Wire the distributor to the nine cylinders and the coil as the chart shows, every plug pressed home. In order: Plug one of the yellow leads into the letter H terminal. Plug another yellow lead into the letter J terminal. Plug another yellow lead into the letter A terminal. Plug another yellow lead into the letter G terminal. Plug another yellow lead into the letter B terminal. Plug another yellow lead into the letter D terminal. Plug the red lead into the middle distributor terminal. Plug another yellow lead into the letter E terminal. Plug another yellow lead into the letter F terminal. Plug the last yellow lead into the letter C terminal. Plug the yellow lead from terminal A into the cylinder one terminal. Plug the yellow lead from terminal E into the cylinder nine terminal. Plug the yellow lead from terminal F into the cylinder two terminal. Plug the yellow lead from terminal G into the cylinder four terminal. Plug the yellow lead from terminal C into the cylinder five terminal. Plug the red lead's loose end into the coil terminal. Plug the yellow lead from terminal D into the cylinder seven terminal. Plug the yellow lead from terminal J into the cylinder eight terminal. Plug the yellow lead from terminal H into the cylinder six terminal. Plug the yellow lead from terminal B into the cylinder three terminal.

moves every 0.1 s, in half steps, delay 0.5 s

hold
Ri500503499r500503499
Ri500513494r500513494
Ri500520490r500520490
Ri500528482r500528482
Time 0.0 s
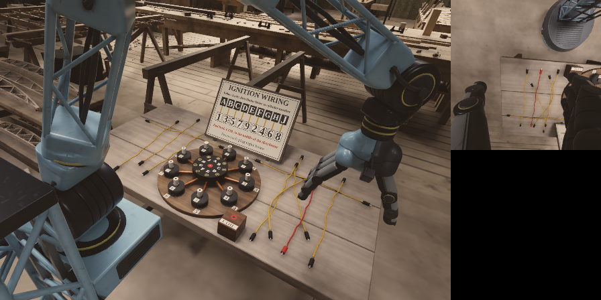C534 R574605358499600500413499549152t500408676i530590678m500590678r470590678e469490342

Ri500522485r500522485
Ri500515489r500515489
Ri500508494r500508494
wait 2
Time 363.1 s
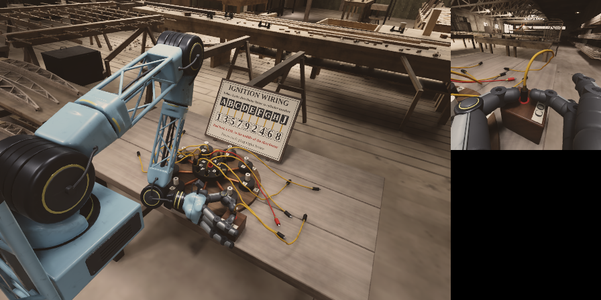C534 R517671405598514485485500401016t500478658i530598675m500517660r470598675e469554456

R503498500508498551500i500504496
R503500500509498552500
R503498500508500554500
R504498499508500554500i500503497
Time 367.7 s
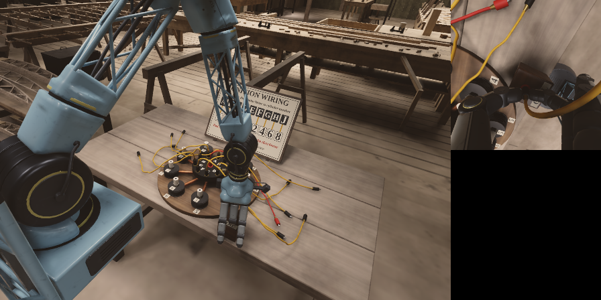C534 R517674405500600500485500401008t500483657i530605672m500514659r470599675e478495410

R500486500
R500482500
R500478500
R501472501
R499466501
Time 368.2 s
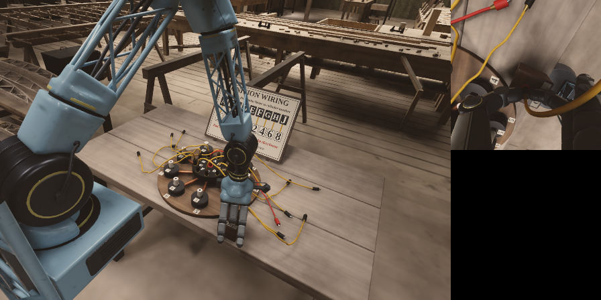C534 R517674405500600500485500401008t500483657i530605672m500514660r470599674e477495410

R499458501
R499448501
R499442504499498501500
R498436513499494501500
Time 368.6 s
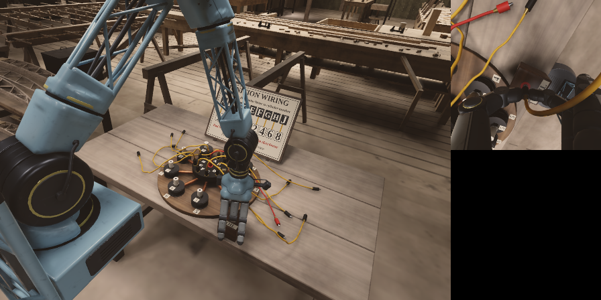C534 R517670405500600500485500401008t500483657i530605672m500514660r470596676e475493410

R497434525500490500500
R494436539500484500500
R492442555499476501500
R492452575497470500500
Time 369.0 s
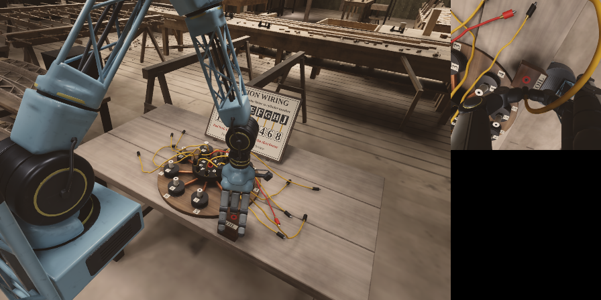C534 R517661405501600501485501401008t500483657i530605672m500514660r470596676e466488409

R489466586499468499500
R487478596500466500500
R488488600501464501500
R488500603500462500500
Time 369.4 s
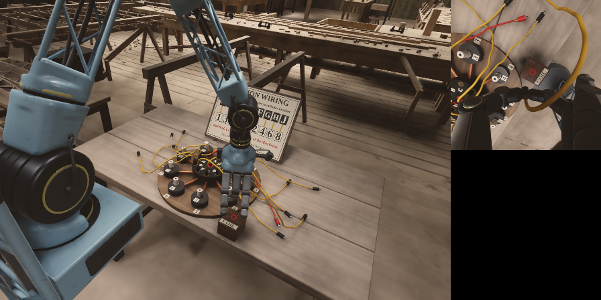C534 R516646412500600501494501400008t500483657i530605672m500514660r470596676e453481407

R488512603500462500500
R487522599500464500500t500516490m500473482r500499501
R489530589501466501500
R490536576503468500500
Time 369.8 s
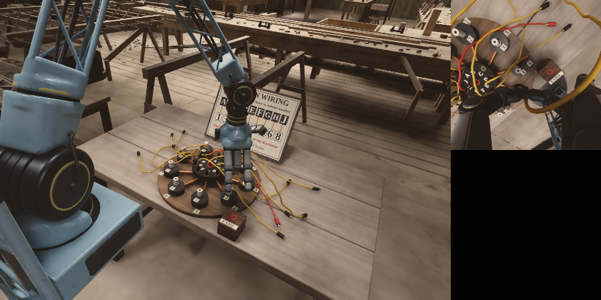C534 R514639431500600500519500402008t500483657i530606672m500514660r470596676e444479409

R493538559503474500500
R495542544503480500500
R498542530501486499500
R498540516501492499500
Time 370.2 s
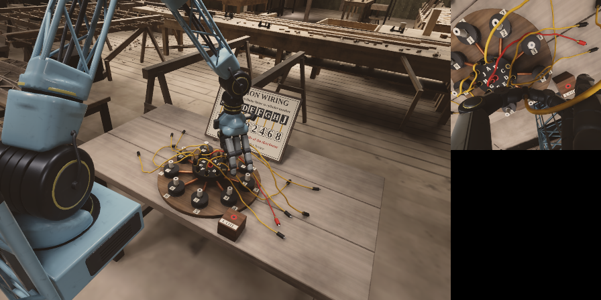C534 R511642452500600499545499411008t500483657i530606672m500514660r470596676e442485417

R498538507503494500500
R500534503
R501530501500500500500
R500524500
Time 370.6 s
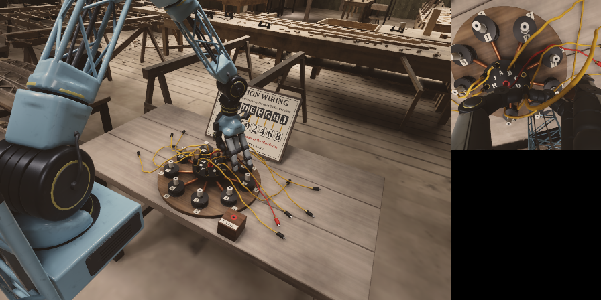C534 R510651464500600499561500421008t500483657i530605672m500514660r470595677e445492425

R497518500
R499512499
R500508500
R500506500
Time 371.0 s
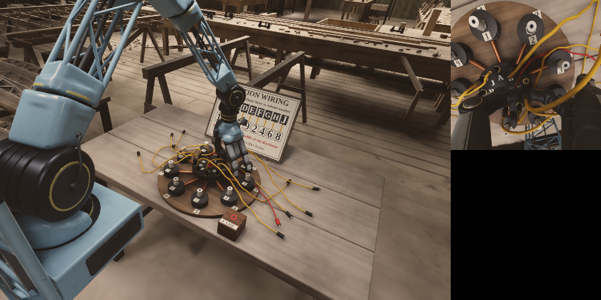C534 R510659466500600500564500423008t500483657i530606672m500514660r470595677e449497429

hold
hold
hold
hold
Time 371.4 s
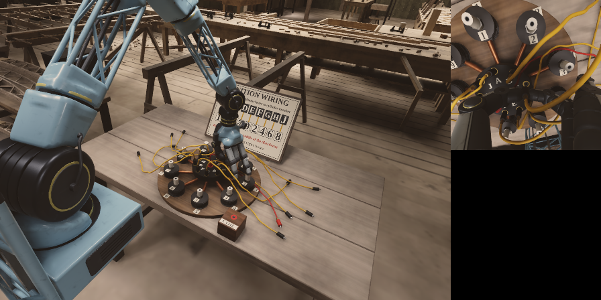C534 R510662466500600500563500423008t500483657i530606672m500514660r470595677e450499431

R499506496501500496500
R497512494502500490500
R497516494500500492500
R497518497
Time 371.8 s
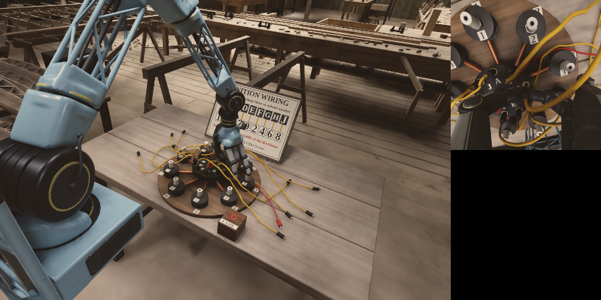C534 R510663466500600500563500423008t500483657i530605672m500514660r470595677e451500431

R500516497500500497500
R501512499
R499510499
R500512500
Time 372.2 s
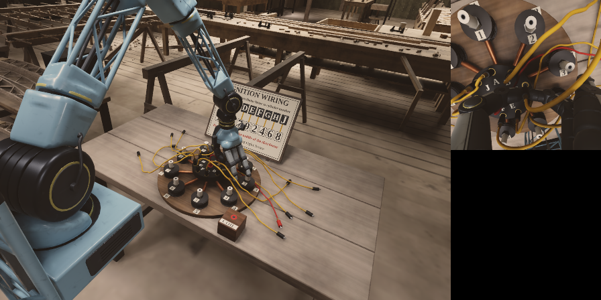C534 R509664465504600500563498423008t500483657i530605672m500514660r470595677e450499432

R500514500
R500516500
R500518500
R500520500
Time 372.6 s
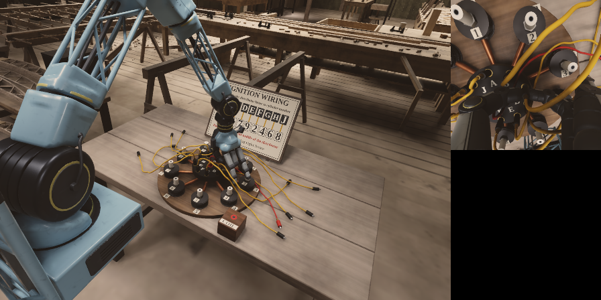C534 R509667465505600500563497423008t500483657i530605672m500514660r470595677e450501433

R500518500
hold
hold
hold
